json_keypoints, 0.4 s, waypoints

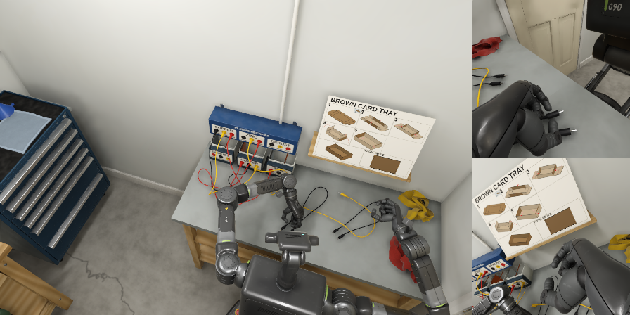R 425 -262 370, 31 85 -42, 94 -35 -1, 9, tips 17 29 106, 18 64 108, 6 43 74, -10 40 66, -22 39 59. L 407 38 45, -47 18 -87, 37 93 -1, 8, tips 17 -30 106, 18 -63 108, 6 -43 74, -10 -40 66, -21 -39 59. Base. Camera -366 38 1602, 56 19 -81, 31 -95 -1
{"right": {"points": [387.8, -364.7, 420.5, 411.4, -257.3, 370.3, 439.0, -267.5, 370.1], "thumb": [17.4, 29.5, 106.5], "index": [17.5, 64.4, 108.0], "middle": [6.3, 43.5, 74.1], "ring": [-10.0, 40.0, 65.9], "little": [-21.7, 38.7, 59.4]}, "left": {"points": [462.5, 16.3, 148.6, 411.6, 50.9, 44.6, 401.4, 24.8, 44.8], "thumb": [17.5, -30.4, 106.0], "index": [17.9, -63.2, 107.6], "middle": [6.4, -43.5, 74.0], "ring": [-10.0, -40.0, 65.8], "little": [-21.0, -39.1, 59.3]}, "base": [0.0, 0.0, 0.000]}

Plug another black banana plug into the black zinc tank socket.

{"right": {"points": [387.8, -364.7, 420.4, 411.4, -257.3, 370.2, 439.0, -267.5, 370.0], "thumb": [17.4, 29.4, 106.5], "index": [17.7, 64.8, 107.6], "middle": [6.2, 43.5, 74.2], "ring": [-10.1, 39.9, 65.8], "little": [-21.5, 38.7, 59.4]}, "left": {"points": [450.7, -11.1, 108.9, 399.6, 23.5, 5.0, 389.2, -3.5, 5.1], "thumb": [17.4, -29.6, 106.4], "index": [17.7, -64.4, 108.0], "middle": [6.3, -43.8, 74.2], "ring": [-10.0, -40.1, 66.2], "little": [-21.5, -39.2, 59.8]}}
